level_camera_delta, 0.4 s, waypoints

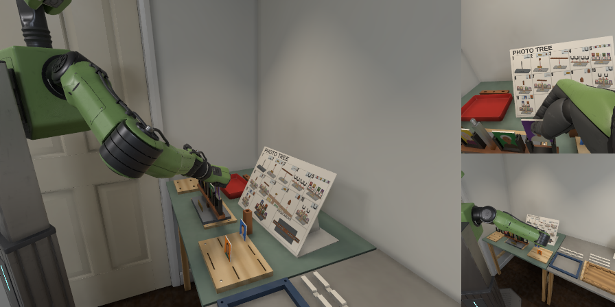R -63 368 870, -14 75 64, 98 0 22, 0, tips 14 40 124, 16 53 126, 7 43 70, -10 38 60. Base. Camera 558, -1 28 96, 100 3 0

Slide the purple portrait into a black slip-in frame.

R499538500500500500500t502511496i502488496m500500501r500500500 B500500500
